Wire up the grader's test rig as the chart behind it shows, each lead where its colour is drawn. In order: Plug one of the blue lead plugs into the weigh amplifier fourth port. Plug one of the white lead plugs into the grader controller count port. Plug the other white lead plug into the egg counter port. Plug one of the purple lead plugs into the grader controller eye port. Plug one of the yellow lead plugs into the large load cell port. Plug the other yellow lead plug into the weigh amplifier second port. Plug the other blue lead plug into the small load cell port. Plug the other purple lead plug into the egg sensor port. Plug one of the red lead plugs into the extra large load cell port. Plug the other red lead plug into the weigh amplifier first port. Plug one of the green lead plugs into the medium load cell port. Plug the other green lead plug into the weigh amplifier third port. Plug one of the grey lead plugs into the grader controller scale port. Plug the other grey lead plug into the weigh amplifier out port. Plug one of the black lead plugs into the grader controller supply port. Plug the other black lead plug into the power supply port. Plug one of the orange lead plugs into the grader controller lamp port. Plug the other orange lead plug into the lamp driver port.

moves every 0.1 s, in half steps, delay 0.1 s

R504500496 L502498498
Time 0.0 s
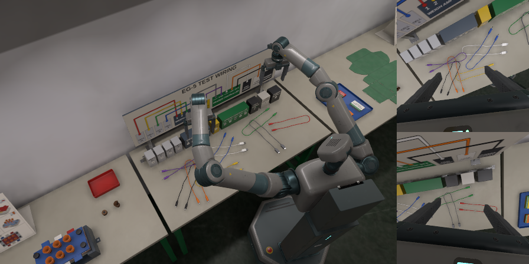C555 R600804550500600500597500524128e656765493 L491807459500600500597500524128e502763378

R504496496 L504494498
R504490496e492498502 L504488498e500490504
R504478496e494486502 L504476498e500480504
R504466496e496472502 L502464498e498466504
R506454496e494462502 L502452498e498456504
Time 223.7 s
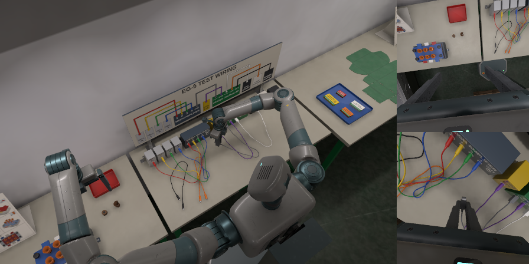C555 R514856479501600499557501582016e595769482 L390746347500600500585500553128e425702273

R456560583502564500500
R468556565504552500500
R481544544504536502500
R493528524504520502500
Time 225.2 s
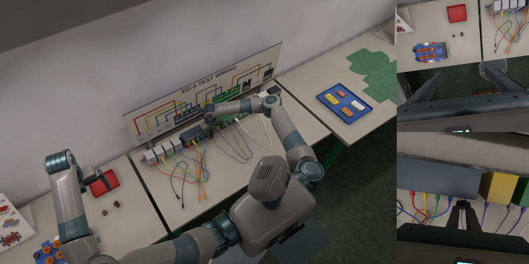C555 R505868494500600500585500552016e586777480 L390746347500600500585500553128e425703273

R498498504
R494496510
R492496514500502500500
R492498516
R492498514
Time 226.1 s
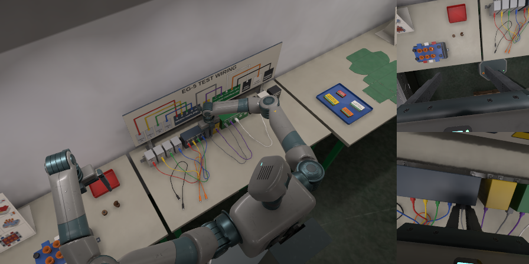C555 R503868497501600499586500552016e582778479 L390746346500600500585500553128e425703273

R489498524
hold
hold
hold
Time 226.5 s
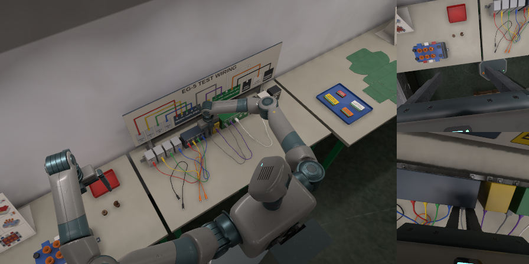C555 R503868498502600498585500552016e581779479 L390746346500600500585500553128e425703273

R494498516
hold
hold
R498498508
R504498498
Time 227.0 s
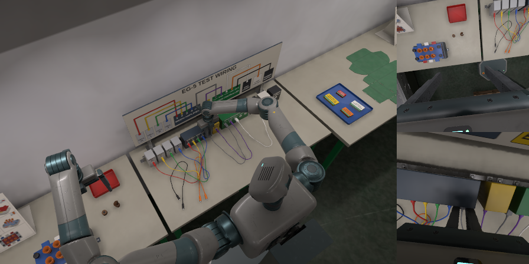C555 R503868498502600498585500552016e581779479 L390746346500600500585500553128e425703273

hold
hold
hold
hold
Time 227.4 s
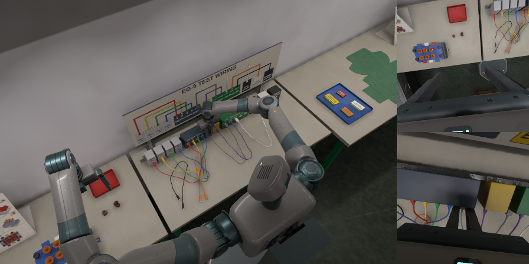C555 R503868498501600499586500552016e583778479 L390746347500600500585500553128e425703273

R502496498
hold
hold
R504496496e494494500
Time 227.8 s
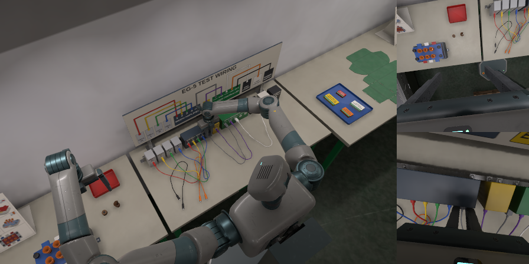C555 R503868498500600500586500552016e583778479 L390746347500600500585500553128e425703273

hold
hold
hold
hold
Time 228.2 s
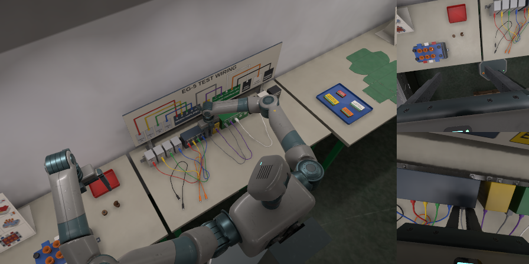C555 R503868498500600500586500552016e583777479 L390746347500600500585500553128e426703273

hold
hold
R504498498
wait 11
R502498498500500500510
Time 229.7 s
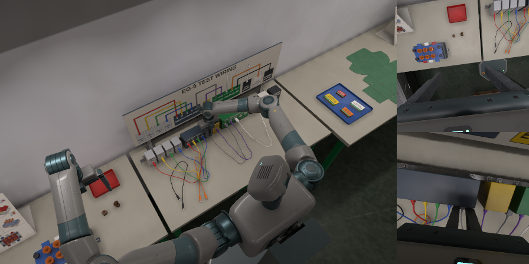C555 R503868498500600500586500552016e583777479 L390746347500600500585500553128e425703273

hold
hold
hold
hold
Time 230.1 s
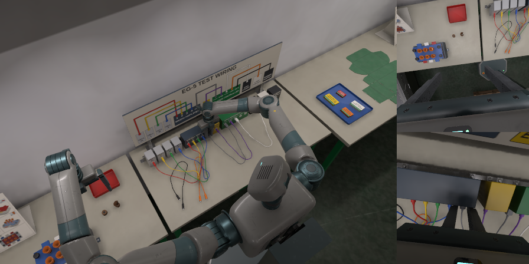C555 R502868498500600500586500552026e583777479 L390746347500600500585500553128e425703273

hold
R504498500
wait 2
R508474490
R515454476500498500500
R523442445500492500500
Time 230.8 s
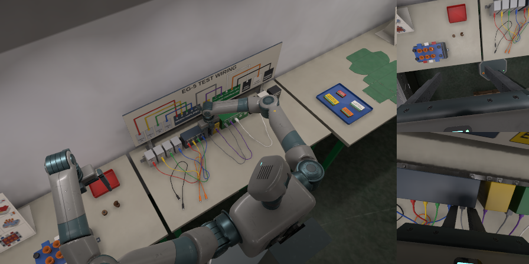C555 R503867497500600500586500552026e584776480 L390746347500600500585500553128e425703273

R528448411500480500503
R511464384500458500500e512472504
R485480370498434500500
R461490365498416500500
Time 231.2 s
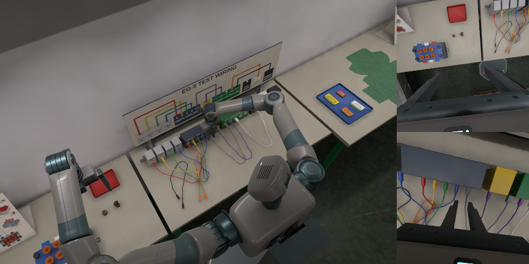C555 R506859483500600501577500563029e588771481 L390746347500600500585500553128e426703273

R447498363498408498503
R445498365500406498500
R445498365500406500500e415500476
R445498365498406500500e411496472
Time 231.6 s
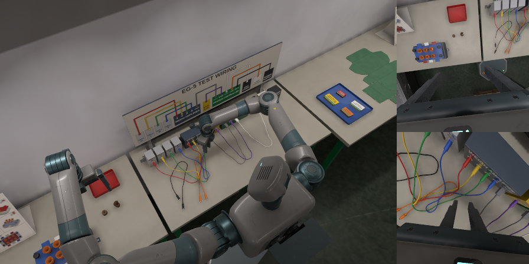C555 R497859461501600501536499593032e576771478 L390746347500600500585500553128e426703273

R445498365498404500504
R443500365498404500500
R443498365500404500500
R443498367500406500500
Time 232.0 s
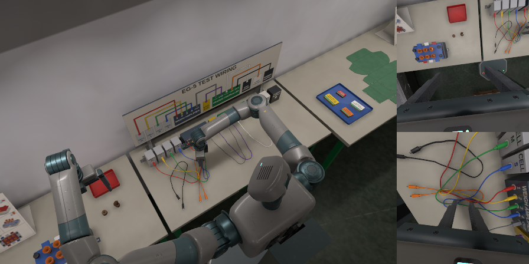C555 R487859439501600500482500598036e560771472 L390746347500600500585500553128e426703273

R443498365500406500504
R443498365498406502500e397504436
R443498365498404502500e396502428
R443498367498404502500
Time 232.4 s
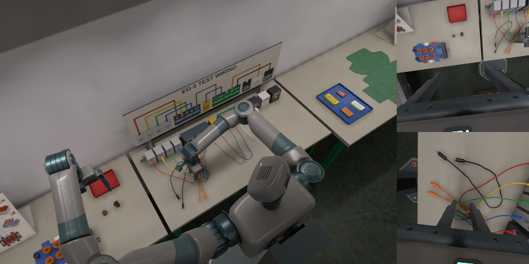C555 R477859417501600501434500575040e543771462 L390746347500600500585500553128e426703273

R445500367500404500503
R447510375500404500500
R453524389500404500500
R468540419500416502500
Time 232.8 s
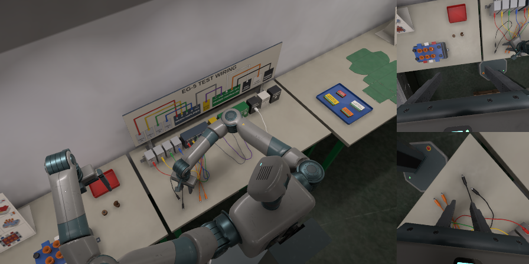C555 R467860396501600501404501529043e527773449 L390746347500600500585500553128e426703273

R481546450498434502500e467526459
R495536478498458502500e484518480
Re492508490
hold
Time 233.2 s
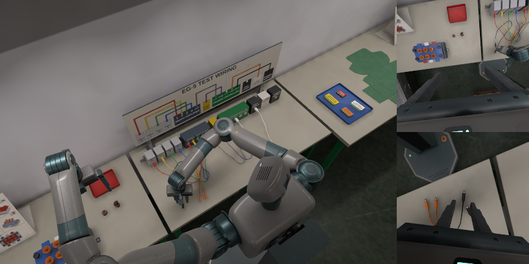C555 R464867387501600500400501493043e523776444 L390746347500600500585500553128e426703273

hold
hold
R502518494500500500483
R502536488500500500476
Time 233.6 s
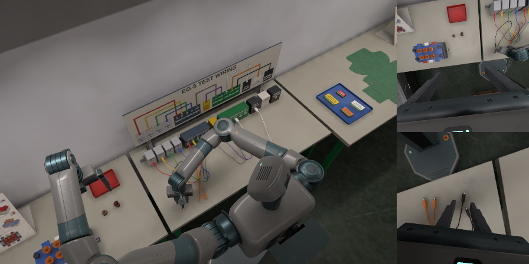C555 R463867387500600500400500492043e523776443 L390746347500600500585500553128e426703273

R502550486
R502550488
R502542492
R502534496
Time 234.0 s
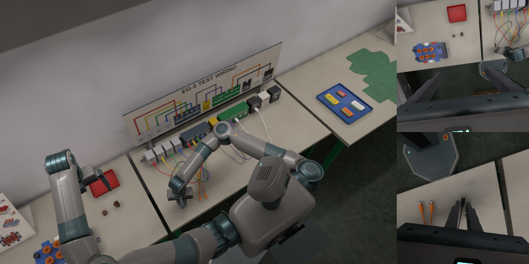C555 R463875385501600500400501491019e522782441 L390746347500600500585500553128e426703273

R502520498
hold
hold
hold
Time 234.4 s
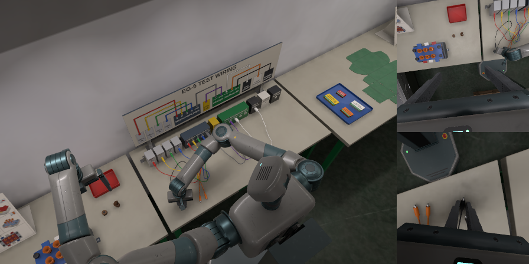C555 R463878385500600500400500491019e522784441 L390746347500600500585500553128e426703273

R504498500
hold
R504498500500500502481
hold
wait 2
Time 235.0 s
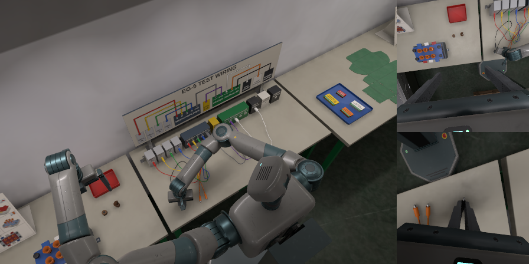C555 R463878385500600500400500492011e522784441 L390746347500600500585500553128e426703273

R502484500500504500500
R502460500500514500500
R502432500502538500500
R502406500502570500500
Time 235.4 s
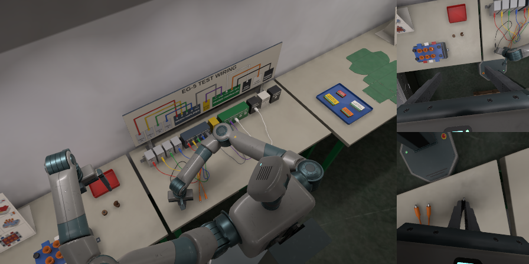C555 R463875385500600500400500496011e523782442 L390746347500600500585500553128e426703273

R502390502502598502500e500440510
R502378506504618504500e500430508
R502372514506628508500e502420508 Le496500504
R500368518508632512500e504416506 Le498502504
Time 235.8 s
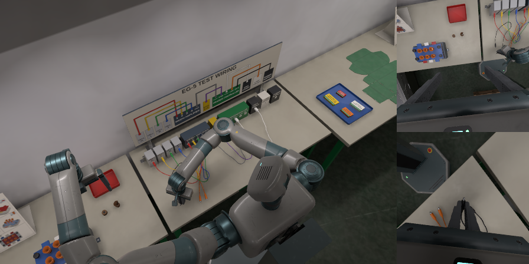C555 R463857386498600502412498548011e523770444 L390746347500600500585500553128e425702273

R501368522510634516500e506414506
R499362524510638520500e506406500
R501358526507640524500
R501350526505640528500
